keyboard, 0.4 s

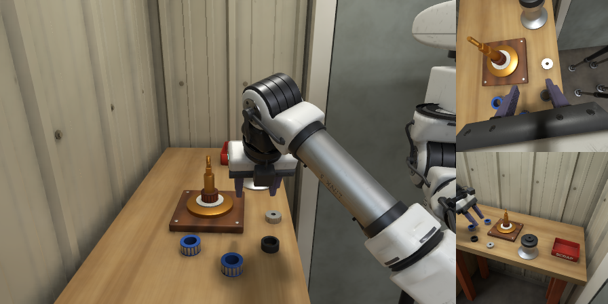R 50 283 540, -4 87 50, 100 0 7, 54. Camera 1249, 0 35 94, 100 1 0

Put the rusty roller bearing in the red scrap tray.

> a60 r35 w63
